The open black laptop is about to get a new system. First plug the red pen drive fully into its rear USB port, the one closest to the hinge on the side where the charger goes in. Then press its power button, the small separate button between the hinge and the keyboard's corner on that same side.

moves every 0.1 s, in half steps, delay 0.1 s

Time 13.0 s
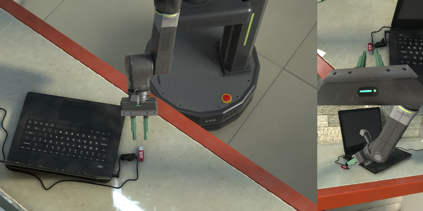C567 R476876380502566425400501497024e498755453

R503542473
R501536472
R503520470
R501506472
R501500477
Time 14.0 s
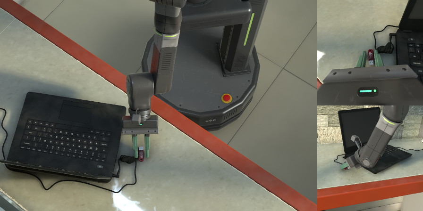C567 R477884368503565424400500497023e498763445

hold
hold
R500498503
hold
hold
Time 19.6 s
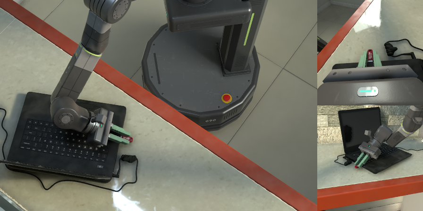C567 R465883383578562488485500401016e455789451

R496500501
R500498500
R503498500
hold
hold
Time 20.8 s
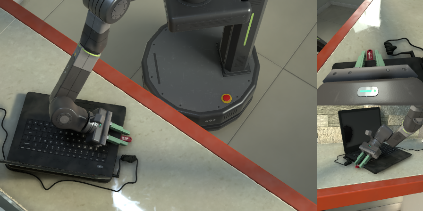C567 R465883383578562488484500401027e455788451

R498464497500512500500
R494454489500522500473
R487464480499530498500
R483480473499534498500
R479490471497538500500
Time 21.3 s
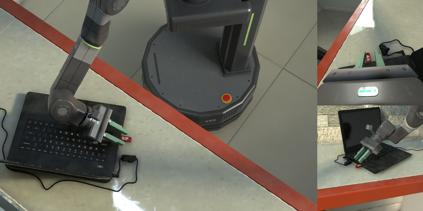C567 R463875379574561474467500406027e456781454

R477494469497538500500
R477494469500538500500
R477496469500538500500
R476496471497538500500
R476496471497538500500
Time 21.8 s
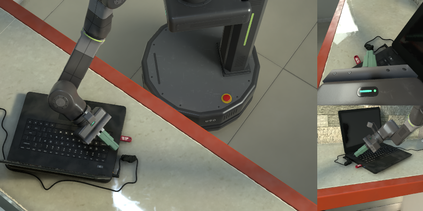C567 R456874370561561449436500423000e458777456

R476496471500538500500
R476496471500536500500
R474498472497536500500
R475502473497536500500
R479510478500534500500
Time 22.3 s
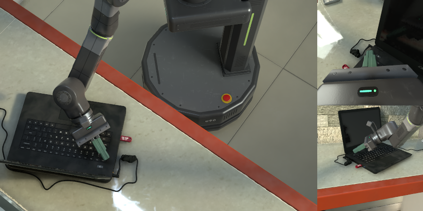C567 R449874363543559432415500447000e461774455

R482518483500528500500
R488520487498520501500
R492516493498512501500
hold
hold
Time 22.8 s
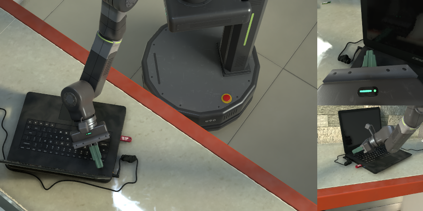C567 R445879358526559424405500468000e464776451

hold
hold
R503504500
R503510500
R501510502
R501506502
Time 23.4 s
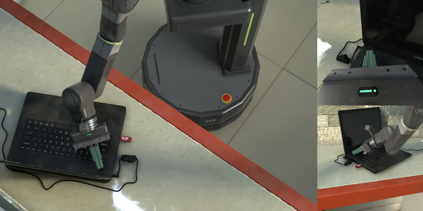C567 R445880358526559424405500467000e464777451

hold
R502504503
hold
hold
R502484503
R500462510502500499540
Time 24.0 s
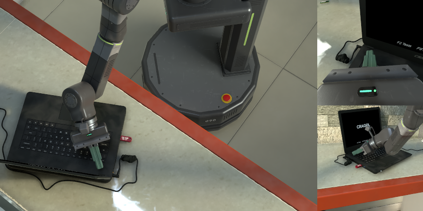C567 R445880358526558423405500468000e464777450

R493438528500500500540
R486428545500500500540
R484428552500500500540
R485438551500498500540
R488454541500500500528
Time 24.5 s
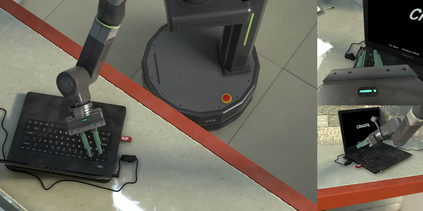C567 R442864367526559423405500468043e465763463

R493470528500500500500
R498486514
hold
hold
hold
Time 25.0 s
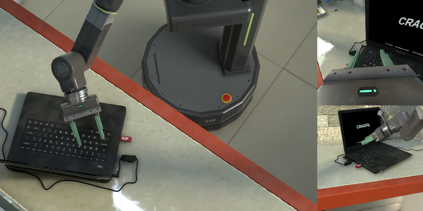C567 R440859372526559423405500468060e465760466

hold
hold
hold
hold
hold
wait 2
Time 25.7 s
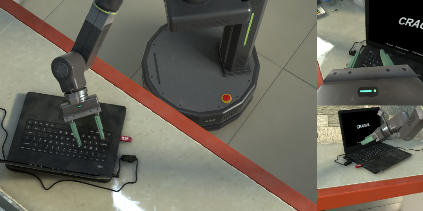C567 R440859372526559423405500468060e465760466

hold
hold
hold
hold
hold
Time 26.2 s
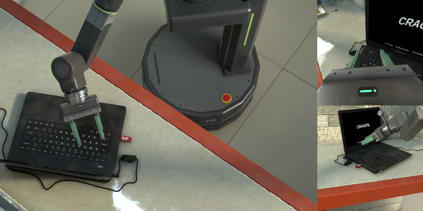C567 R440859372526559423405500468060e465760466

done
